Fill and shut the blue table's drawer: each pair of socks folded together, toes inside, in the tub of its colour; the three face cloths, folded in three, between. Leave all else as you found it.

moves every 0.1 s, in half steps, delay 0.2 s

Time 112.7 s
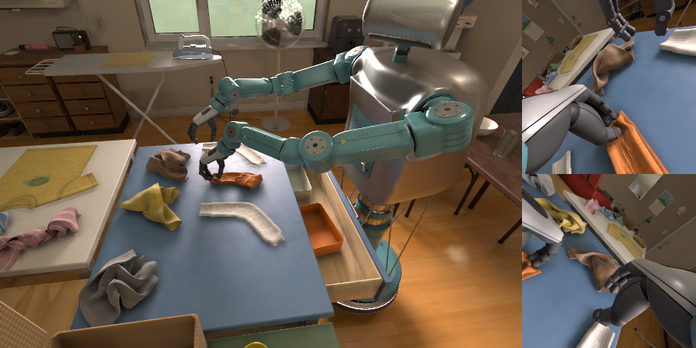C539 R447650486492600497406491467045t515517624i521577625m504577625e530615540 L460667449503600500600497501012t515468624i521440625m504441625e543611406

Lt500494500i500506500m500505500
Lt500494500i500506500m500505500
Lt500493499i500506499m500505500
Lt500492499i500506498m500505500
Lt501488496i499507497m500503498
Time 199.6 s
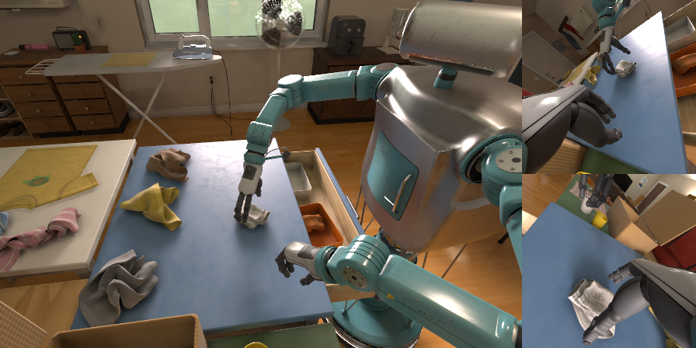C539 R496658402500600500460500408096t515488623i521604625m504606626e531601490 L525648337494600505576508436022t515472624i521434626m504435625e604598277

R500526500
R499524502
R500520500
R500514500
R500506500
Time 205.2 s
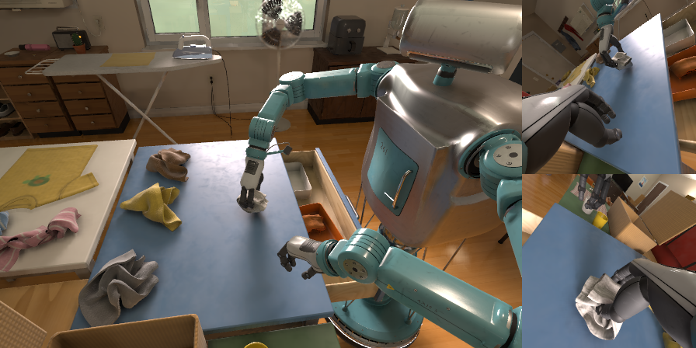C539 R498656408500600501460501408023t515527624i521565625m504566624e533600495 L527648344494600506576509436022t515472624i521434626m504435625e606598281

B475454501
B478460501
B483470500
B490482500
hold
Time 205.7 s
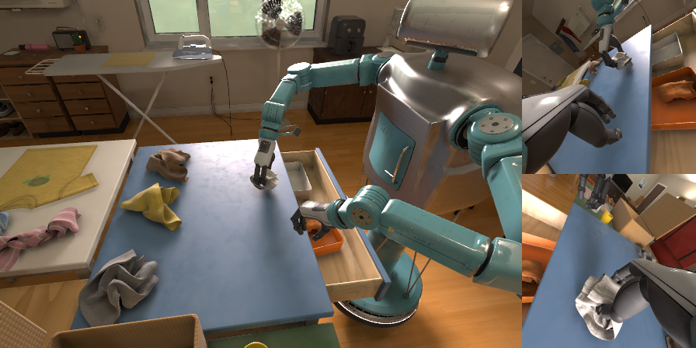C539 R508656434500600500460500408023t515527624i521565625m504566624e542600521 L537648370493600505577508436022t515472624i521434626m504435625e615598307

Rm500500501
hold
hold
hold
hold
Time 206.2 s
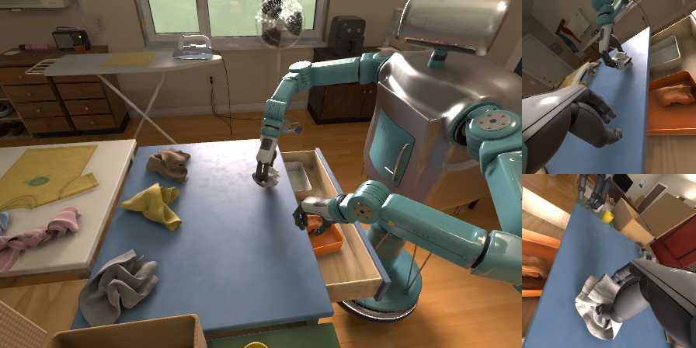C539 R509656437500600500461500408023t515527624i521565625m504566625e543600526 L538648373494600505577508436022t515472624i521434626m504435625e617598312

hold
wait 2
R506498507500496500500
R516496515500492500500
R527494528500484500500
R538494539500476500500
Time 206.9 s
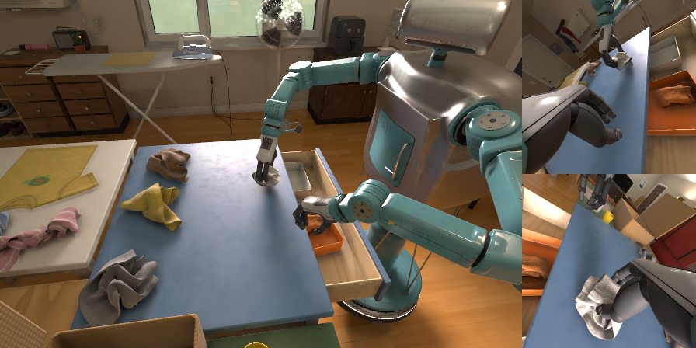C539 R509656437500600500462500408023t515527624i521565625m504566625e543600527 L538648373494600505577508436022t515472624i521434626m504435625e617598312

R544494546500474500500
R543494548499474497500
R542496550499474497500
R541500549501474498500
R538502550500478500500
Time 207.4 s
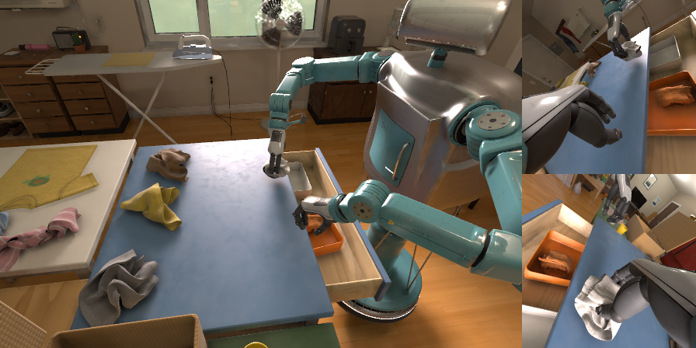C539 R519654447500600500480500402023t515527624i521565625m504566625e548599538 L538648373493600505577508436022t515472624i521434626m504435625e617598312

R538502550500482500500
R537504552501484498500
R537506552501484498500
R535510551500484500500
R535512553500484500500e534490540
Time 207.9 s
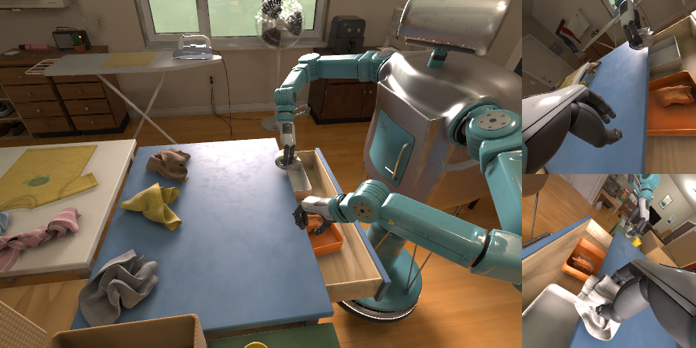C539 R529654461500600500500500400023t515527624i521565625m504566625e556599550 L538648373493600505577508436022t515472624i521434626m504435625e617598312

R534514555501486498500
R531512551501486498500
R523510539501488498500
R514506525500492500500
R506504511
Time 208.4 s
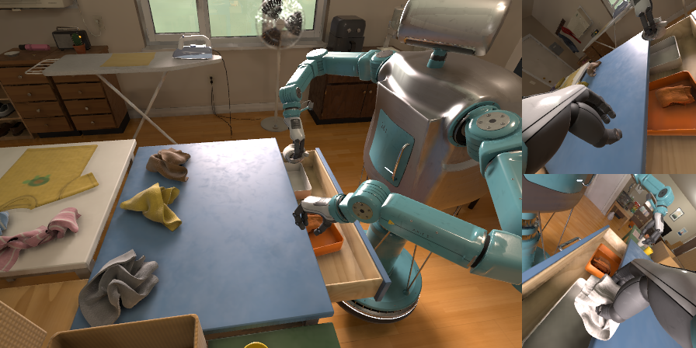C539 R539657475500600500514500401023t515527624i521565625m504566625e566597560 L538648373493600505577508436022t515472624i521434626m504435625e617598312

hold
hold
hold
hold
R499500497
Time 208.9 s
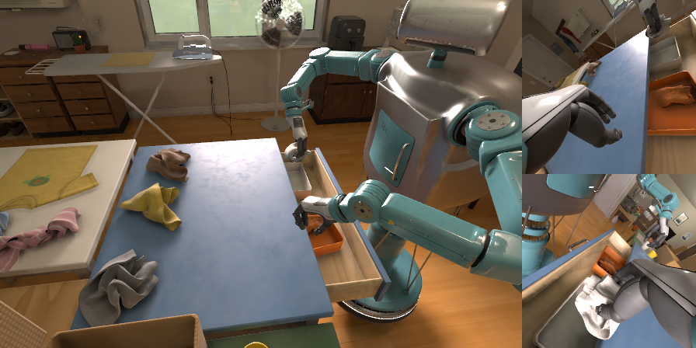C539 R541658478500600499517499401023t515527624i521565625m504566625e568597562 L538648373493600505577508436022t515472624i521434626m504435625e617598312

hold
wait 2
R501506498
R499514497
R500528496
R500540494
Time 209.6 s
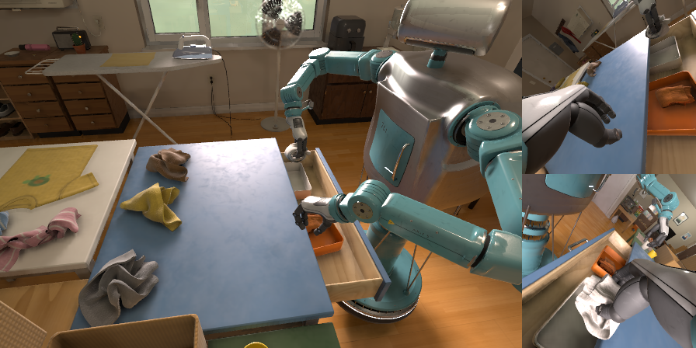C539 R540659478500600500517500401023t515527624i521565625m504566625e568597562 L538648373493600505577508436022t515472624i521434626m504435625e617598312

R500546494
R500546496
R500548496
R499550497
R499548497
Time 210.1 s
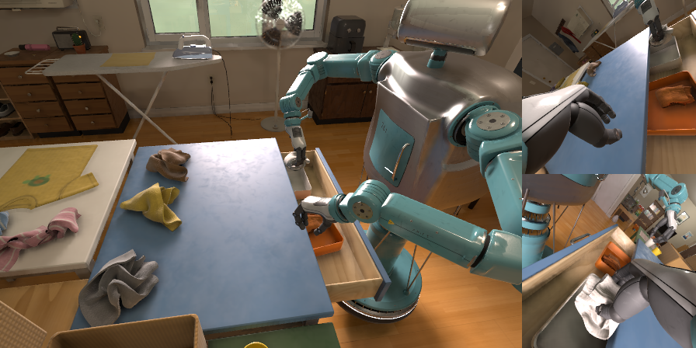C539 R540669476500600500517500401023t515527624i521565625m504566625e566602560 L538648373494600505577508436022t515472624i521434626m504435625e617598312

R501546498
R498542499501500503500e496510490
R496536498500500506500
R492530499498500510500
R492530499497500512500
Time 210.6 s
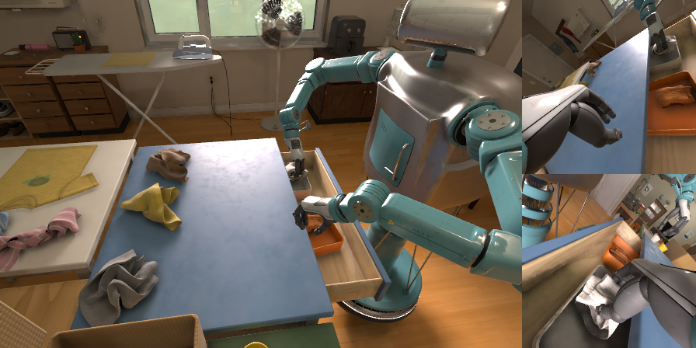C539 R540682476500600500517500401023t515527624i521565625m504566625e565607557 L538648373494600505577508436022t515472624i521434626m504435625e617598312

R494526500497500512500
R496524500498500510500
R496522498
R496522498
R498522499
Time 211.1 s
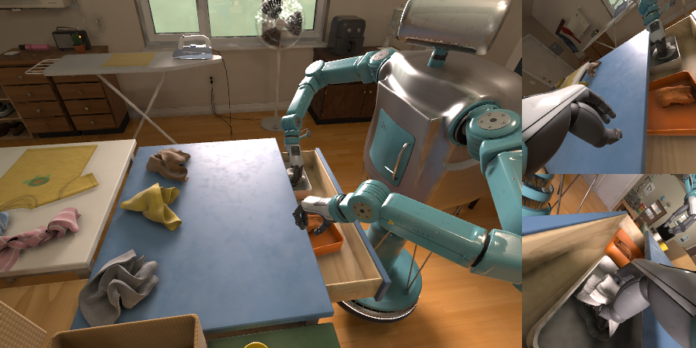C539 R538689476490600498517500401023t515527624i521565625m504566625e566610556 L538648373494600505577508436022t515472624i521434626m504435625e617598312

R500520500
R500512500
R500508500
hold
hold
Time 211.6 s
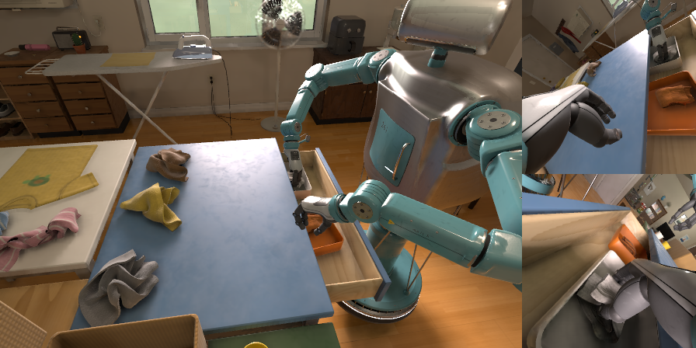C539 R537694475490599498517500401023t515527624i521565625m504566625e566613554 L538648373493600505577508436022t515472624i521434626m504435625e617598312

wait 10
Rt500495502i500504502m500504501
Rt499482503i500519503m500518502
Rt500469501i500531501m500530501
Rt500469498i500531498m500530499
Rt501474495i500519497m500519498
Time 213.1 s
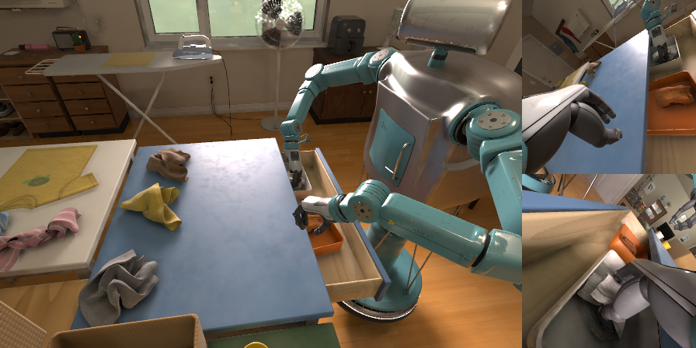C539 R538694475490599498517500401035t515522626i521572627m504573627e566613554 L538648373493600505577508436022t515472624i521434626m504435625e617598312

Rt501482495m500509498
Rt502488496
Ri500501500
Rt501499499
Rt499505502
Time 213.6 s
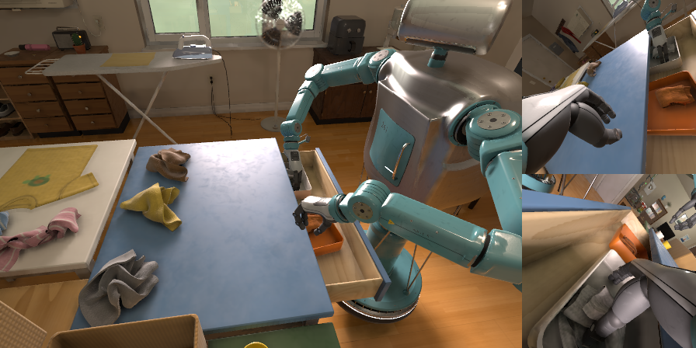C539 R538695475490599498517500401096t515484622i521602625m504603625e566613554 L538648373494600505577508436022t515472624i521434626m504435625e617598312

Rt499507503
Rt500507503
Rt500505502
Rt500504501
Rt500503501
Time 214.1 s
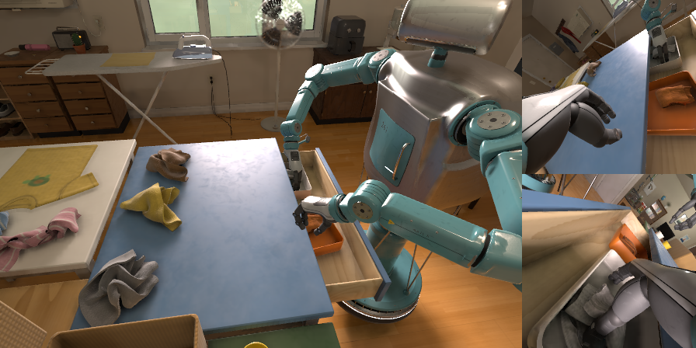C539 R538695475490599498517500401096t515488623i521603625m504604625e566613554 L538648373493600505577508436022t515472624i521434626m504435625e617598312

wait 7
Rt499501500
hold
hold
Rt500499500
hold
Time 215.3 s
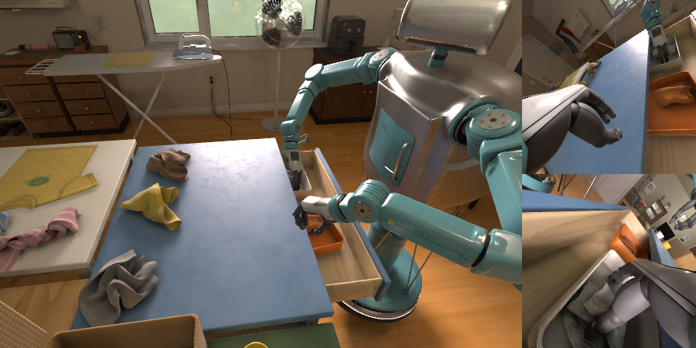C539 R537695475490599498517500401096t515491624i521603625m504604625e566613554 L538648373493600505577508436022t515472624i521434626m504435625e617598312

R500500500
R500498500
R499494502
R499490502t501500500
R498488504
R498486504
R500484506
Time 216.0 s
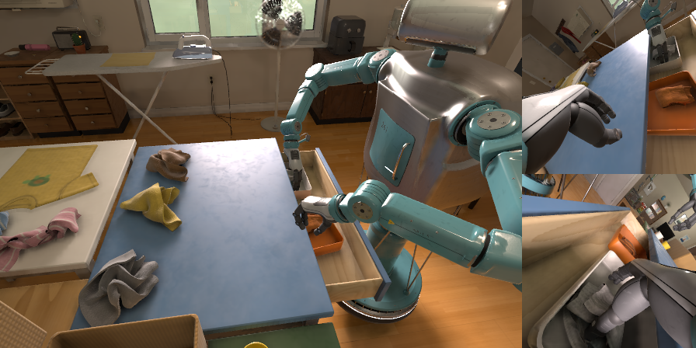C539 R537693476490599498517500401096t515491624i521603625m504604625e566612555 L538648373493600505577508436022t515472624i521434626m504435625e617598312

R501482509
R501480507501500498500
R503478503502500496500
R504474502502500494500
R504470500501500492500
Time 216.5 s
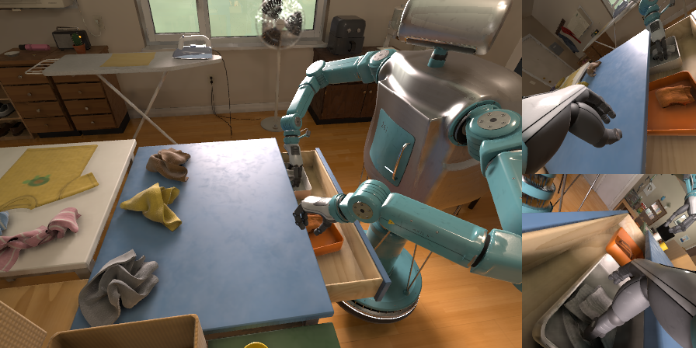C539 R538688477491600498517500402096t515491624i521603625m504604625e567610557 L538648373493600505577508436022t515472624i521434626m504435625e617598312

R505466498502500490500
R504464500502500490500
R504458500501500492500
R505454498500500494500e495476507
R505446498
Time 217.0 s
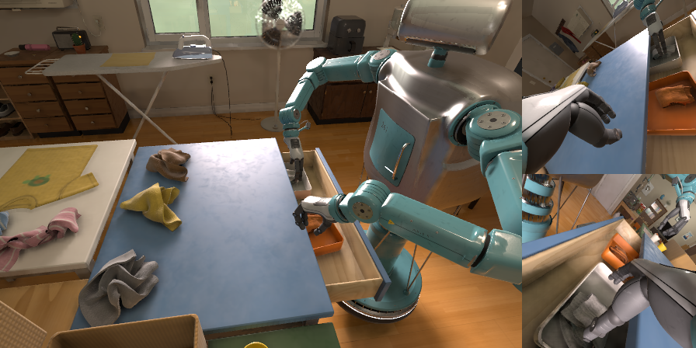C539 R539680477498600500517500401096t515491624i521603625m504604625e566607558 L538648373494600505577508436022t515472624i521434626m504435625e617598312

R506440496
R506448496
R503464497
R501480498
hold
